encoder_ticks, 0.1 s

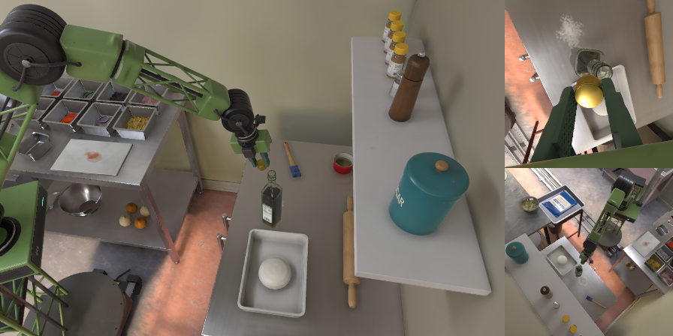R joints 8 37 91 0 37 -68, 960 -122 324, 27 -4 -96, 84 -49 25, 31. Torso joints 742. Camera 743 -812 1141, 17 63 -75, 95 -30 -4
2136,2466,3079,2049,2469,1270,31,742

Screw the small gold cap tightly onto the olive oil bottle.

2143,2463,3087,2050,2460,1155,0,742
